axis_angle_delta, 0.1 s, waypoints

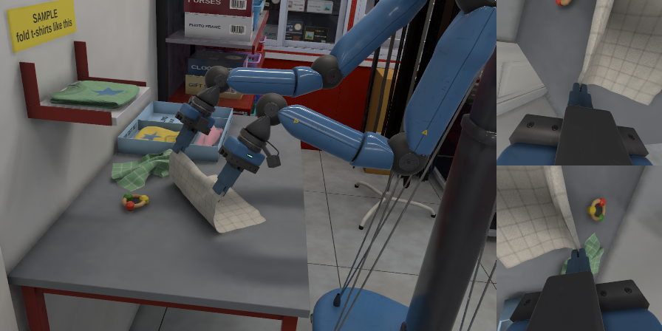R 715 25 937, 43 31 -85, 69 50 53, 2. L 567 229 937, 47 25 -85, -69 -50 -53, 2. Base. Camera 457 1141 1443, 5 -90 -43, -99 -8 7

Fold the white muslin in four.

right position: -2.4 -1.5 -1.2; rotation: 0.61 -0.79 0.01 0.6; gripper: 0.0
left position: -2.4 -1.4 -1.2; rotation: 0.31 -0.89 -0.33 1.0; gripper: 0.0
base: 0.0 0.0 0.0
